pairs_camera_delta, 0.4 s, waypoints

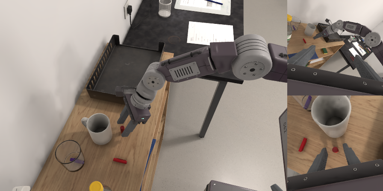R -73 115 853, -42 66 63, -34 -75 57, 45. L 188 207 415, -31 -48 82, 80 -60 -4, 110. Camera 790, -1 -60 -80

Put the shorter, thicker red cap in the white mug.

R: position x=-2 y=+4 z=+3 rotation rx=+0.0 ry=-0.1 rz=+0.1 | L: position x=+0 y=-1 z=+0
